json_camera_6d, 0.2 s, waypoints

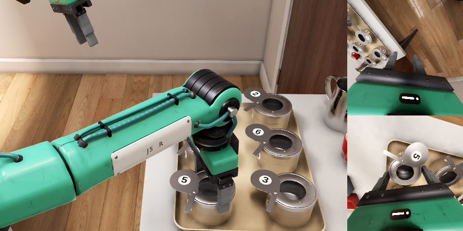R 70 130 786, 6 76 65, -36 -59 72, 91. L -197 -173 960, 32 81 49, -60 -23 77, 44. Camera 663, 0 -78 -63
{"right": {"position": [0.070, 0.130, 0.786], "rotation": [-0.932, 0.273, -0.236, -0.357, -0.591, 0.723], "gripper": 0.091}, "left": {"position": [-0.197, -0.173, 0.960], "rotation": [-0.738, 0.537, -0.409, -0.596, -0.233, 0.769], "gripper": 0.044}}

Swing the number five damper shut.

{"right": {"position": [0.070, 0.131, 0.788], "rotation": [-0.934, 0.236, -0.267, -0.356, -0.591, 0.724], "gripper": 0.080}, "left": {"position": [-0.197, -0.174, 0.960], "rotation": [-0.738, 0.537, -0.409, -0.596, -0.233, 0.769], "gripper": 0.044}}
